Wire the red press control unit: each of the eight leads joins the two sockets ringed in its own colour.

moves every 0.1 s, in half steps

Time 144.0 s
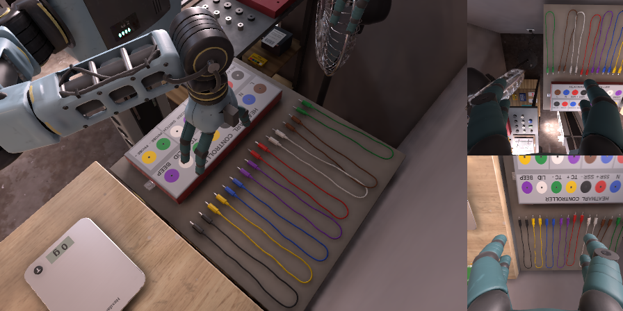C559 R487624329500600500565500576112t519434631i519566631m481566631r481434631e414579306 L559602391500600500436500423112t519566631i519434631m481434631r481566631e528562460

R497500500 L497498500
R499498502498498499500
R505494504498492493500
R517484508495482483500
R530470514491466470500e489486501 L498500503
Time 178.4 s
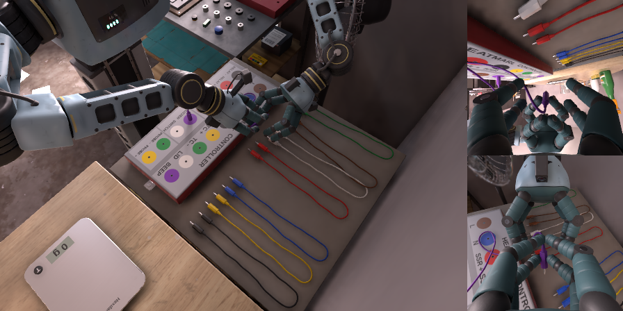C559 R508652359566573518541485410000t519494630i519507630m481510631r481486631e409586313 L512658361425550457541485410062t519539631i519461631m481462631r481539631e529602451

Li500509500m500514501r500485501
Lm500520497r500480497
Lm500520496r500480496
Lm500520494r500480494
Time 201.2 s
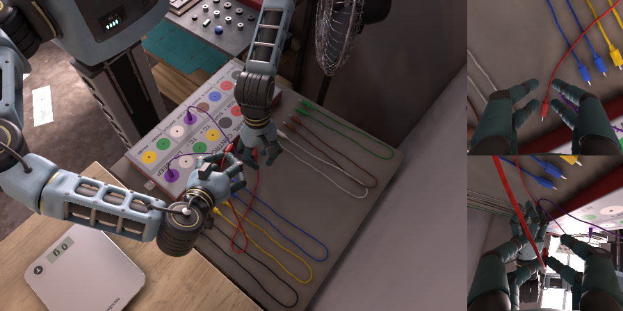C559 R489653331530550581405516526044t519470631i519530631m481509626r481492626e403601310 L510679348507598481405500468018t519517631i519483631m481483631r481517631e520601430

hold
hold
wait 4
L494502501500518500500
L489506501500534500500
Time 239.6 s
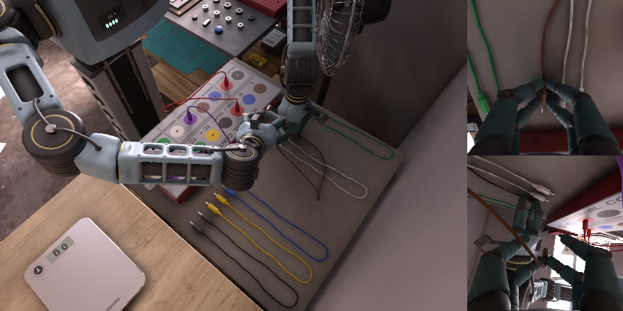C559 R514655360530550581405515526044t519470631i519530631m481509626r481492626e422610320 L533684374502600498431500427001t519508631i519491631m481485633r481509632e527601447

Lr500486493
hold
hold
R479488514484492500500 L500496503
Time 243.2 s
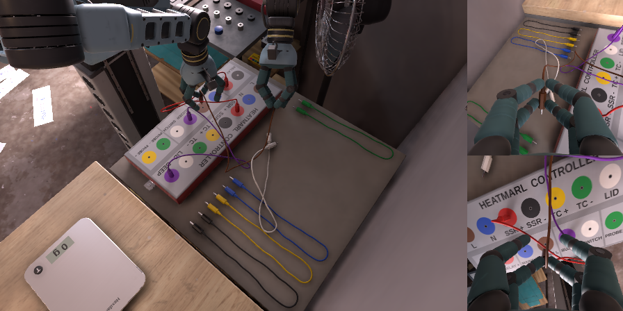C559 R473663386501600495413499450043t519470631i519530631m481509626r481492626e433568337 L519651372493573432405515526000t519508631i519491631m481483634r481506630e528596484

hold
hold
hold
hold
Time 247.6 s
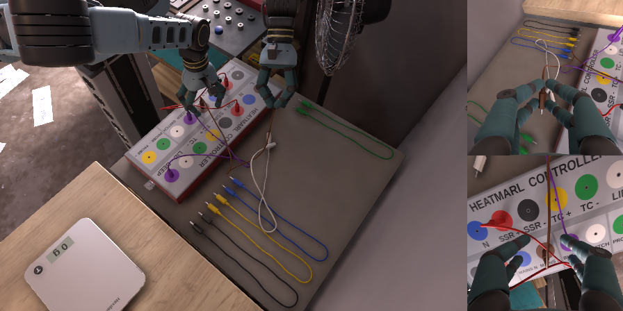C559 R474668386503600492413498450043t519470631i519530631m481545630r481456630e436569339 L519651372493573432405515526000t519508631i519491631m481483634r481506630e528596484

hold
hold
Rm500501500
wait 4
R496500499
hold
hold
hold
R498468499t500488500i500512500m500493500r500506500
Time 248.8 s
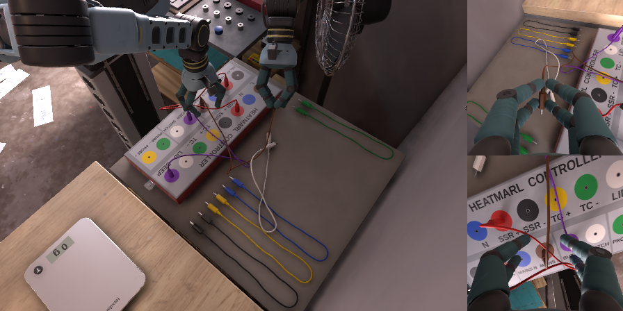C559 R473668385503600492413498450044t519470631i519530631m481548631r481452631e436569339 L519651372493573432405515526000t519508631i519491631m481483634r481506630e528596484

R498434499t500479500i500521500m500502500r500498500
R497388500i500522500
R498364496503502500500i500518499
R520370475521510499500i500509499
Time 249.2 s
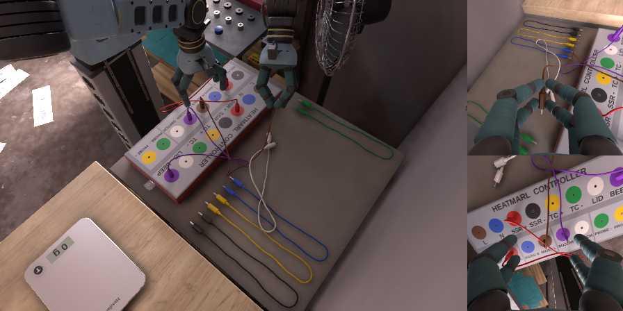C559 R474654385503600492413499451084t519451631i519551631m481549631r481451631e430563337 L519651372493573432405515526000t519508631i519491631m481483634r481506630e528596484

R545398447541522500500i500501500
R569444420561532500500i500497500
R583482403574540500500
R588508399580544500500
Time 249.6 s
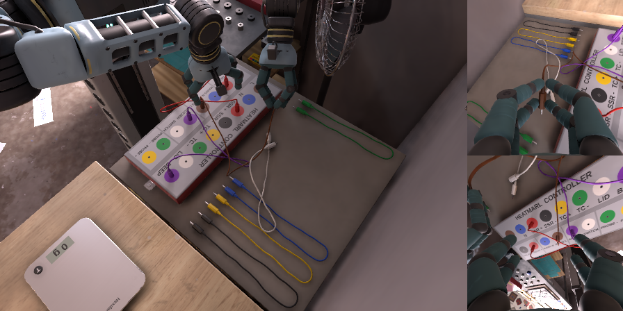C559 R486641374504596526406513469086t519450631i519551631m481550631r481450631e419570323 L519651371493573432405515526000t519508631i519491631m481483634r481506630e528596484

R590522400581544498500e477616446
R589526405581544498500
R592530410579546497500
R595534420581546498500
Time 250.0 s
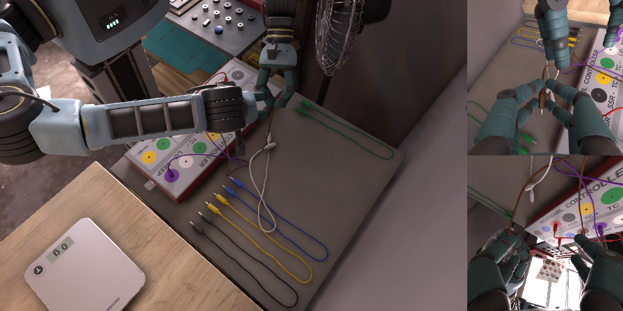C559 R501644359515575565402519501085t519450631i519551631m481550631r481450631e417589316 L519651372493573432405515526000t519508631i519491631m481483634r481506630e528596484

R595542435577544497500
R578548476558534498500
R557548518535522498500
R532534533517512498500
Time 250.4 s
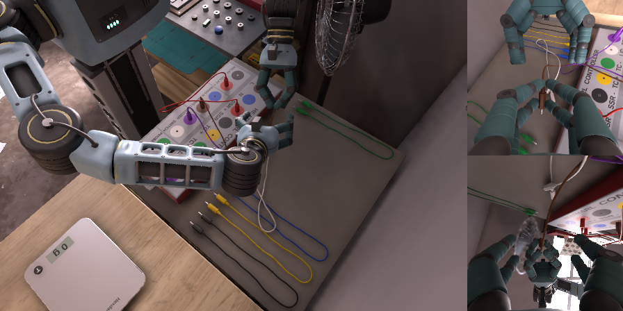C559 R514651356529551581404515524085t519450631i519551631m481550631r481450631e423606319 L519651371493573432405515526000t519508631i519491631m481483634r481506630e528596484

hold
hold
hold
hold
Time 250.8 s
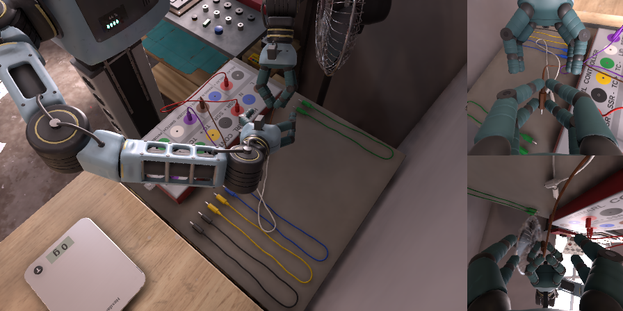C559 R516653358530550581405515526085t519450631i519551631m481550631r481450631e424609321 L519651372493573432405515526000t519508631i519491631m481483634r481506630e528596484

hold
Lt500519500i500490499r500500501
Lt500523501i500486501
Lt500538503i500479504r500498501
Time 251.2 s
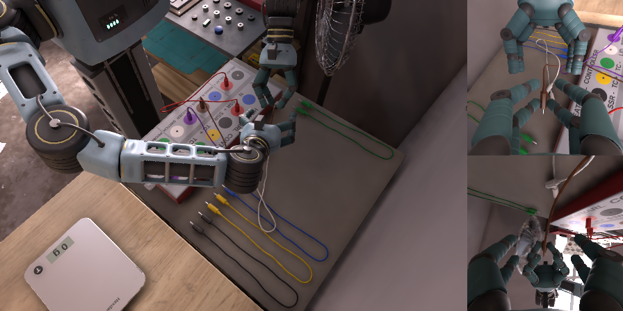C559 R516653358530550581405515526085t519450631i519551631m481550631r481450631e424609321 L519651372493573432405515526022t519523632i519485631m481485633r481510631e528596484

Lt500538499i500479503r500494499
Lt500532496i500479501r500489496
Lt500526494i500478500r500484493
Lt500518495i500478498r500483492
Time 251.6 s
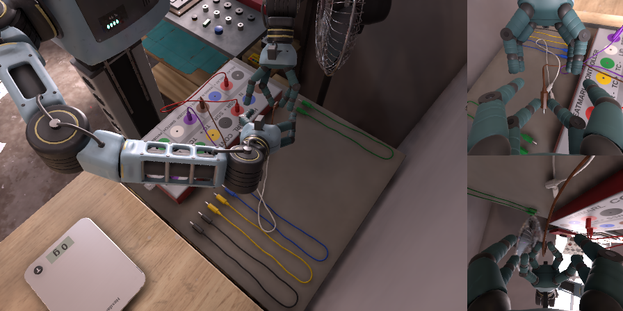C559 R516653358530550581405515526085t519450631i519551631m481550631r481450631e424609321 L519651372493573432405515526088t519564630i519460634m481486633r481510632e528596484

Li500479496r500483491
Li500482496r500483491
Li500487497
hold
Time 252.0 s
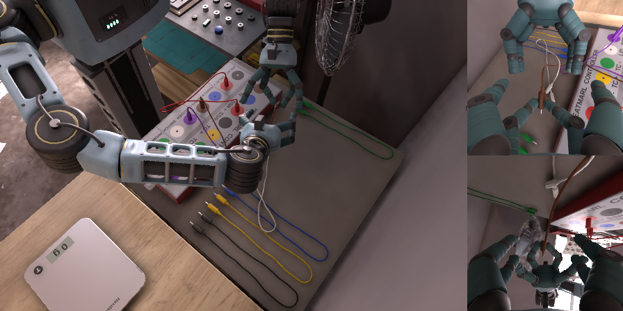C559 R516653358530550581405515526085t519450631i519551631m481550631r481450631e424609321 L519651372493573432405515526112t519575627i519437630m481482634r481505630e528596484

hold
R508508519t500511500i500488500m500489500r500511500
R515516535t500510501i500485501m500485501r500515501
R520518542t500504500i500496500m500496500r500504500
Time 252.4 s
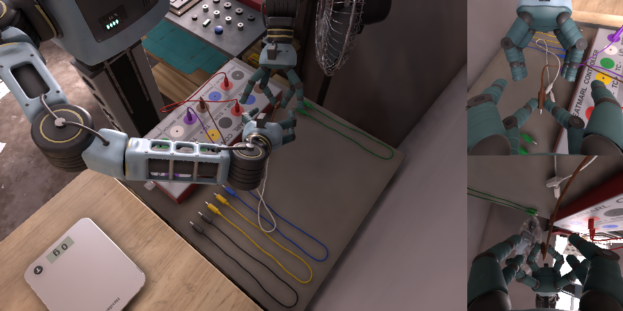C559 R517655361530550581405515526067t519458631i519541631m481540632r481460631e426609322 L519651372493573432405515526112t519575627i519435630m481482634r481505630e528596484

R515514535t500501500i500498500m500498500r500502500
R508508522t500516497i500477496m500478496r500523496
Rt500504500i500497500m500498500r500502500
Rt500511499i500484498m500484498r500516498
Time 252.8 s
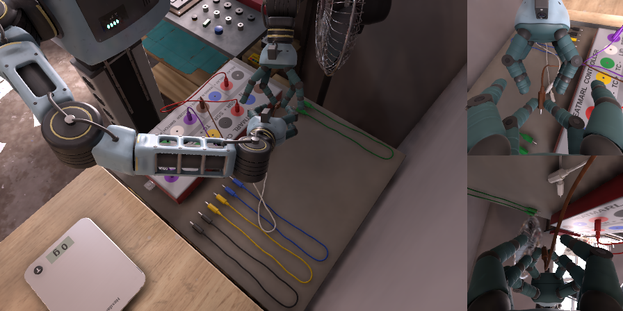C559 R519656365530550581405515526049t519466631i519531631m481531631r481469631e428611324 L519651372493573432405515526112t519575627i519435630m481482634r481505630e528596484

Rt500494501i500509501m500509501r500490501
hold
hold
Rm500505500r500495500
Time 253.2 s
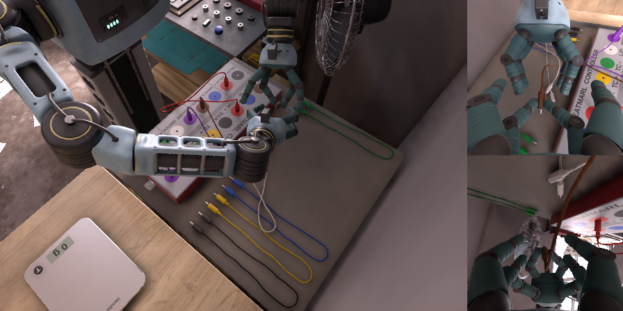C559 R519656365530550581405515526059t519462631i519537631m481537631r481463631e428611324 L519651372493573432405515526112t519575627i519435630m481482634r481505630e528596484

Rt500508500i500493500m500491500r500509500
Rm500487501r500513501
Rm500480497r500520497
Rm500480496r500520496
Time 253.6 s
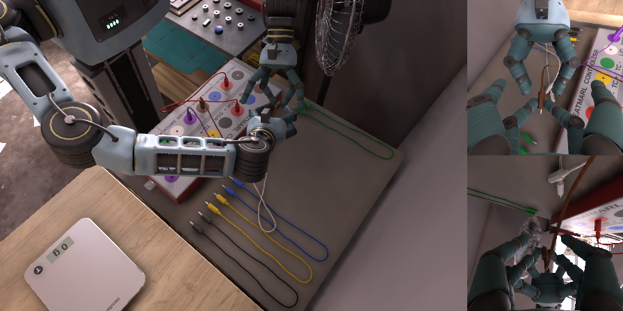C559 R519656365530550581405515526046t519469631i519531631m481526632r481473632e428611324 L519651372493573432405515526112t519575627i519435630m481482634r481505630e528596484

Rm500480494r500520494
Rm500481493r500519493
Rm500482491r500518491
Rm500483490r500517490
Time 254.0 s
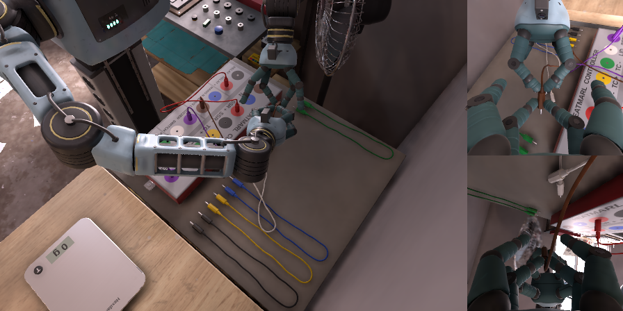C559 R519656365530550581405515526045t519470631i519530631m481508626r481491626e428611324 L519651372493573432405515526112t519575627i519435630m481482634r481505630e528596484

Rm500483490r500517490
Rm500483490
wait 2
L497490510t500479504i500515501m500509497r500503502
L499478520
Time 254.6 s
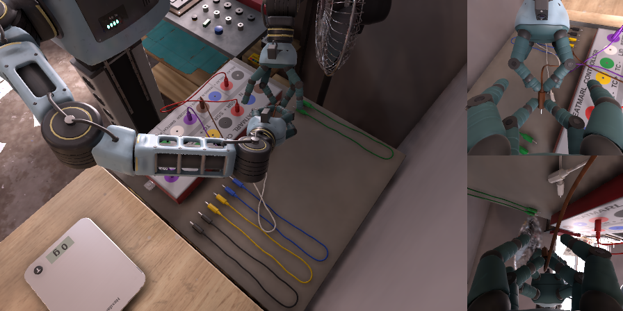C559 R519656365530550581405515526045t519470631i519530631m481508626r481492626e428611324 L519651372493573432405515526107t519564630i519441631m481482634r481507631e528596484

L502462535t500483502i500514501
R493494502497500500500 L510456539506498499500t500488500i500512500
R476484517485502509500 L541472520524492502500t500488500i500512500
R457470535468504518500 L573496489547482505500t500488500i500512500
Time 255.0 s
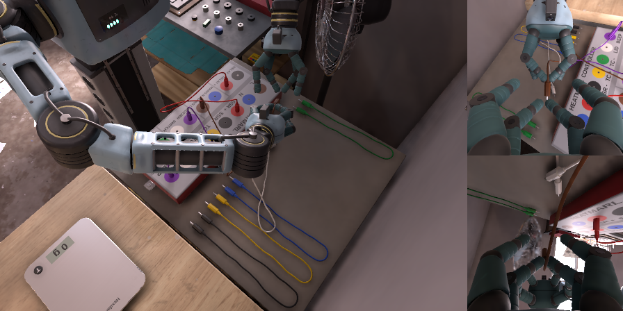C559 R519655366530552580405515526044t519470631i519530631m481508626r481492626e427609323 L522646377494576435404514525077t519548631i519455631m481490631r481508632e526594489

R435454558449506528500e481370479 L598520461565476506500t500488500i500512500e526462359
R428442578434508537500 L605534446570474505500t500488500i500512500
R440434601428508542500 L595534448563476504500t500488500i500512500
R498498503500500500500m500489493 L498498503500500500500t502486504i500512500
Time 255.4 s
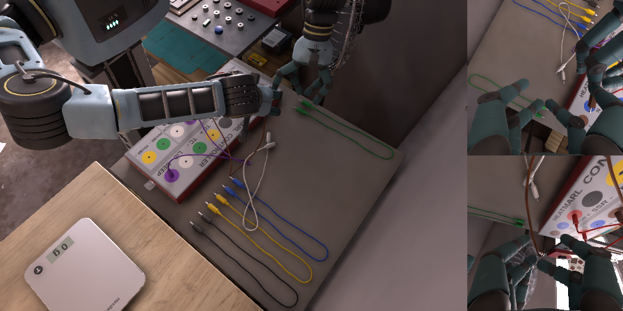C559 R510650372522578559405505530044t519470631i519530631m481494618r481480630e426588321 L536647374489593464403498523084t514570625i519470631m481490631r481508632e530589470

R502508494507498495500 L491502505494494495500t505485507i500512500
Li500506500m500502500r500498500
Lt504480508i500502499m500506498r500494498
Lt502484505m500498498r500504498
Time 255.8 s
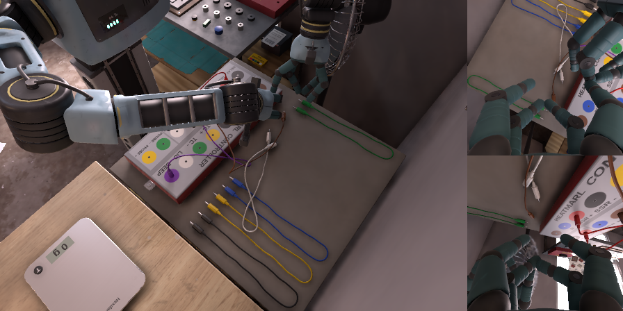C559 R511651371523576561405506530044t519470631i519530631m481494618r481486629e425590321 L535647375490592461403499523071t518565628i519478631m481492631r481506631e530590472

L500502497499494494500t501485504i500501499m500498498r500504498
Rt500501500i500499500m500508506r500510496 Lt501482504i500507498m500503497r500498496
R495490506t500489500i500511500m500547514r500468502 Lt501486502i500504500m500492501r500508501
R495484506t500480500i500520500m500553513r500452500 Lt500482502i500503501m500492502
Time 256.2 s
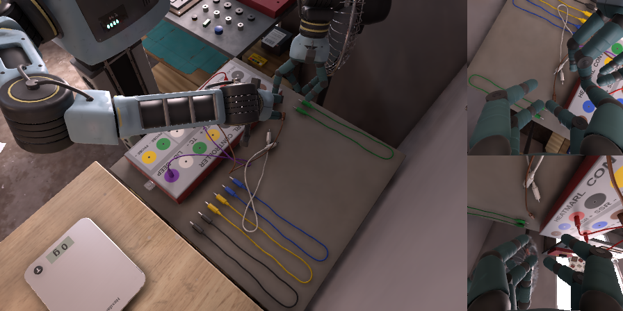C559 R510651371523576561405506529054t519464632i519535632m481515629r481472631e425590321 L535646375491592461402500522060t518558630i519482630m481489629r481511629e530590472

R496476505m500546507r500452496 Lt500488502m500497502r500504502
R500472503i500512499m500525500r500464492 Lt500496502i500505498m500508498r500492498
Rr500474492 Lt500504501i500501501m500498501r500503501
Lt500485499i500518493m500514493r500486493
